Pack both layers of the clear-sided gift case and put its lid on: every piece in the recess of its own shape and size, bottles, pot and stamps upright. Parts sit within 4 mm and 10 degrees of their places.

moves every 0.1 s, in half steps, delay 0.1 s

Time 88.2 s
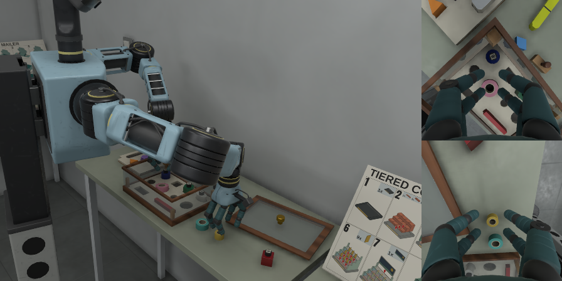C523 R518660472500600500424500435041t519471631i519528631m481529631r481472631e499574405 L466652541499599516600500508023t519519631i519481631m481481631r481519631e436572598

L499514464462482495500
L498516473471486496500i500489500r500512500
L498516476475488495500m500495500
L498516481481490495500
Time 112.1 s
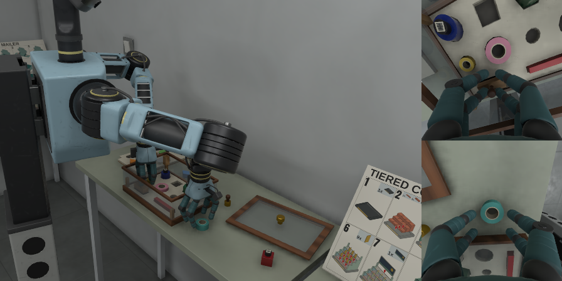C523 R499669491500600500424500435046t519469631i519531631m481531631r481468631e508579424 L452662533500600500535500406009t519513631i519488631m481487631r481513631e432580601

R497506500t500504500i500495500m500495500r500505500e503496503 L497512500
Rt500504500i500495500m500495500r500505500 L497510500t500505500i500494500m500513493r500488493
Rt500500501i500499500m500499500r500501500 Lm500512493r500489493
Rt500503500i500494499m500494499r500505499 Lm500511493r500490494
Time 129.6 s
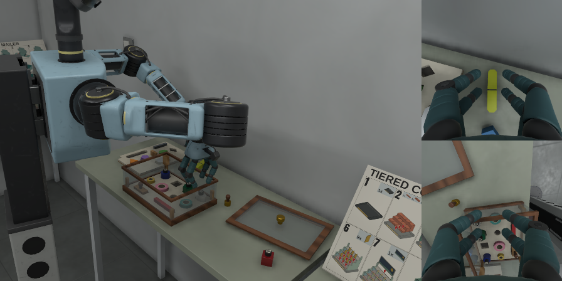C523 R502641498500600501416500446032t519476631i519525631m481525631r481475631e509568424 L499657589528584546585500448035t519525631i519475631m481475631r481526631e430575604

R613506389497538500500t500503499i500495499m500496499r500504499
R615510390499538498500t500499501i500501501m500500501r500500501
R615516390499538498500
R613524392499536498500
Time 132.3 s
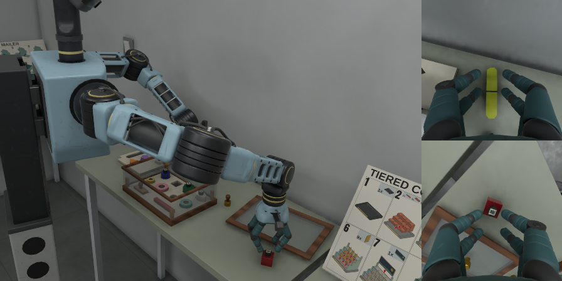C523 R547663456500600500400500493028t519478632i519523632m481522631r481478631e499574406 L500665589528584546585500447033t519524631i519475631m481475631r481525631e431579602

R497512500t500506500i500494500m500494500r500506500 L497518500t500495500i500505500m500505500
Rt500505500i500494500m500494500r500506500 Lt500495500i500505500m500505500r500495500
Rt500504498i500494498m500495498r500505498 Lt500496500i500505500m500505500r500495500
Rt500508497i500489496m500490496r500510496 Lt500499500i500501500m500501500r500498500
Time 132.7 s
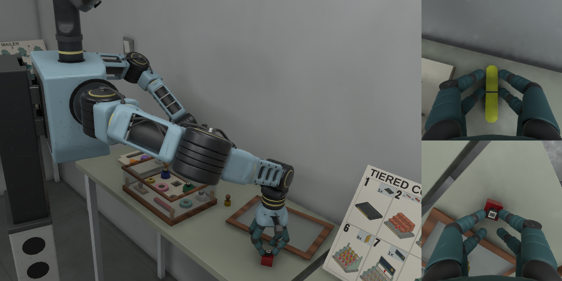C523 R547665456500600500400500493017t519484632i519517632m481515631r481485631e499575406 L499668589529584546585500447020t519517631i519482631m481482631r481519631e431581602

Rt500509497i500487495m500490496r500510496 Lt500497499i500505498m500505498r500495498
Ri500488496 Lt500494498i500509497m500509497r500491497
Rm500497499 Li500509497m500510497r500491497
R498496501 L497494500r500491497
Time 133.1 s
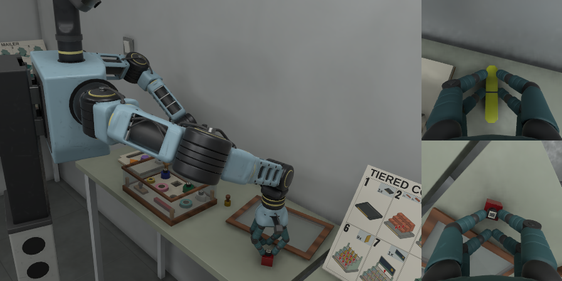C523 R547665456500600500400500493016t519485631i519517631m481507628r481493628e499575406 L500668588529584546585500447007t519512629i519489629m481483630r481517630e431581602

R498488501 L496488501
R497474500 L491476502500494497500t500504502i500493503m500501501r500499501
R496456501 L485468504502486499500i500493503r500498501
R494436502t500506498m500499500r500501500 L478464505500476500500
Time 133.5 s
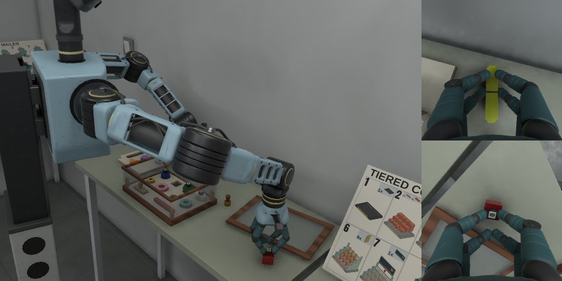C523 R547662456500600500400500493014t519486631i519516631m481507628r481493628e499574405 L499665589528584547586500449012t519514631i519487630m481482632r481518631e431580603

R492422506500494500500 L471466506500468500500
R479412522500480500500i500490496 L465472505500460500500t500501500m500503499r500497499
R463410543500462500500i500490497m500499500r500500501 L463476505500456500500r500496499e503494497
R442418565498444501500i500491497m500501500 L457480507500450500500m500504499e503496497
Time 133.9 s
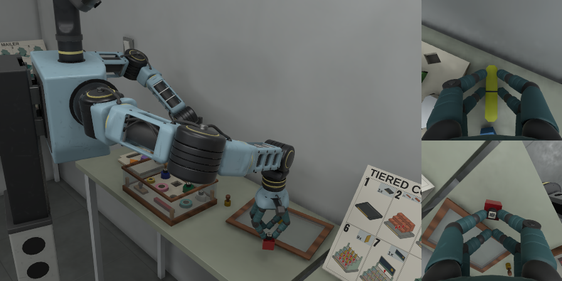C523 R544648459501600500401501484014t519486631i519516631m481507628r481493628e496571402 L494660590518584552595500468015t519516631i519485631m481482632r481518632e430578603

R431430580498430501500t500505498r500499500 L455480508500446500500r500496499e503498497
R425444588498422501500i500492497r500499500 L449482511500440500500e502504499
R421454590501420502500t500504499m500502501r500498500 L446482510500434500500m500505498e500504500
R420462592501418502500m500501500r500499500e529482541 L440482513500428500500r500495498
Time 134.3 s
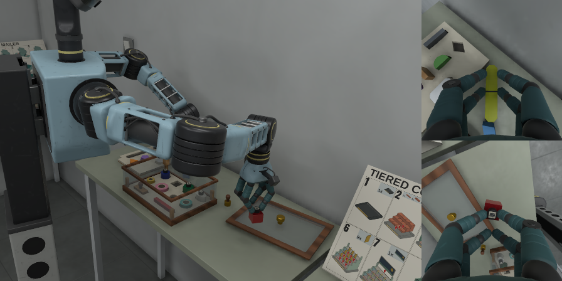C523 R533638472501600500416500446014t518486631i519516631m481508628r481491629e499569405 L486657591501584554600499500016t519516631i519484631m481482632r481517632e430578603

R420468592501418502500t500505498i500491497m500499500r500501500e531476547 L438484512501424502500
R421474590500420500500m500499500 L433486513500420503500m500505498
R421480590500420500500 L433488516500418503500r500495498
R421482590501420502500 L433490516498418501500m500506498r500494498
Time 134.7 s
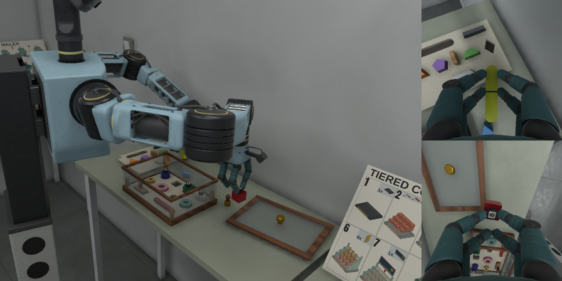C523 R521634487501600500449500414014t518485631i519516631m481508629r481492629e504565414 L475654593477584549590500543016t519516631i519484631m481483631r481517631e428579605

R421486590501420502500 L432492515500418500500
R420488589501420502500 L432492515500420500500
R419492590501420502500 L432492515500418500500
R419494590501420502500 L431494517500418503500m500507498
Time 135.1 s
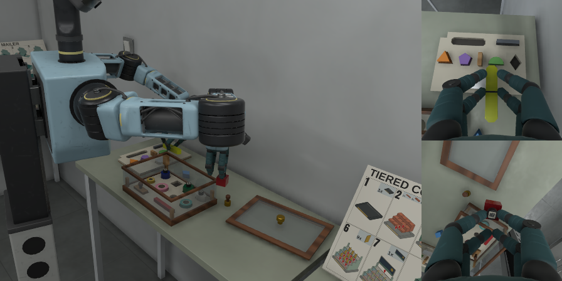C523 R508632502500600500493500400014t518485631i519516631m481508629r481492629e509563427 L463653595458584533561500579016t519516631i519484631m481483631r481517631e422581609

R421496590501420502500e520492603 L431496517500418500500r500493498
R421500590500420500500e513492611 L431498517498420501500
R423504589500420500500e508494607 L430498516500420500500m500507498
R420508589501420502500 L429498514498420501500
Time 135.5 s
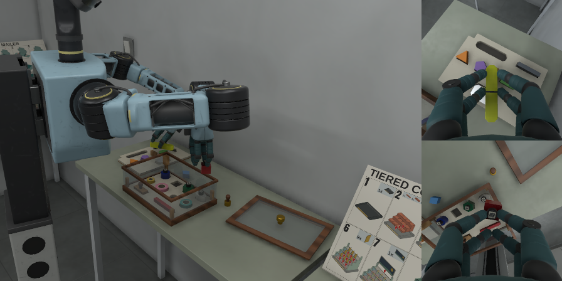C523 R495632517500600499539499408014t518485631i519516631m481508629r481492629e512562445 L452653597447584510519500598016t519516631i519484631m481483631r481517631e412582614

R422512588501420502500 L429500514501418502500m500508498r500492498
R422518588501420502500 L429504514498418501500
R425530585503422500500 L430504516498420501500
R434556575503432500500 L430508516498422501500
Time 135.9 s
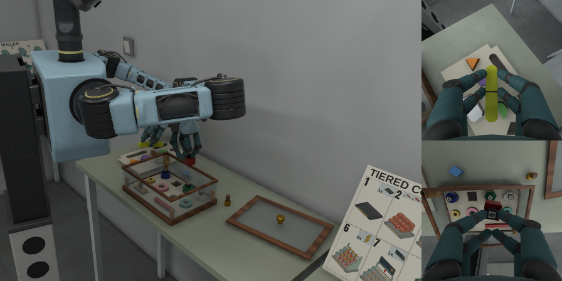C523 R482634532500600499576499435014t518485631i519516631m481508629r481492629e510564463 L441653600448584485472500596016t519516631i519484631m481483631r481517632e397582617

R447582559503446500500 L433510513500424500500r500492497
R470598535503466500500 L441520510501432502500m500509497
R486600514 L451528507501444502500r500491497
R498586501 L468536503498464501500
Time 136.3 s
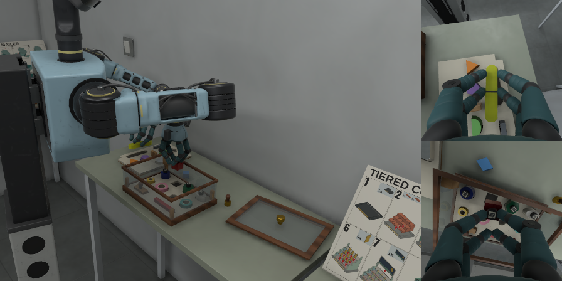C523 R475649540500600499590500455014t518485631i519516631m481508629r481492629e507572474 L431657602458584466437500578016t519516631i519484631m481483631r481517631e383581618

R502566496 L484540500500482500500
R502542496 L494532499r500491497
R500524497 L499522498
Lm500510497
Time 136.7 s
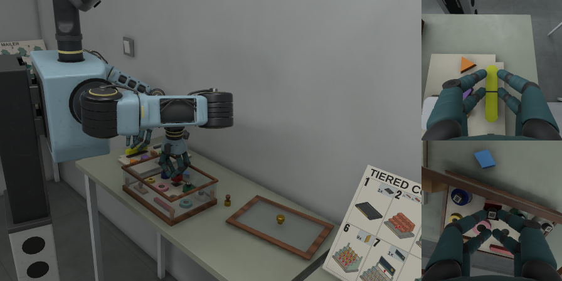C523 R476658540500600500590500456014t518485631i519516631m481508629r481492629e506577475 L429662602461584462431500572016t519516631i519484631m481483631r481517631e382582618

hold
Lr500490496
Lm500510496
R500500497
